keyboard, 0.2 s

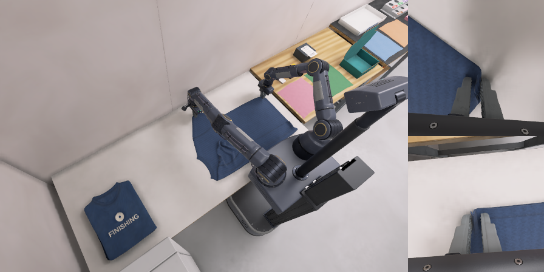R 488 1341 1052, 3 100 -3, 57 -4 -82, 13. L -9 1342 874, 2 100 -5, -57 5 82, 12. Base. Camera 1355, 4 88 47, 100 -4 0

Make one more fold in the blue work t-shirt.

R> r1 s1 x3 L> x3
